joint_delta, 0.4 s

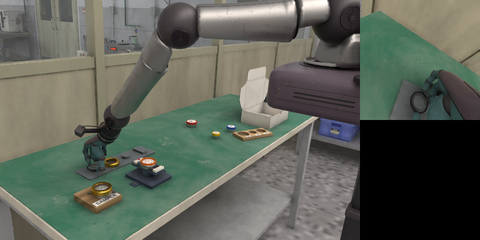R joints -38 95 -32 56 29 5 30, 685 210 813, 1 5 -100, 98 -18 0, 29, tips 16 16 107, 16 78 107, 6 43 74, -10 40 66, -21 39 60. Torso joints 898. Base. Camera -116 792 1303, 58 -75 -31, -78 -62 4

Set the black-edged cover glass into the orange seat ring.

R500501499499500500501495t501503499i501495500m500500500r500500500l500500500
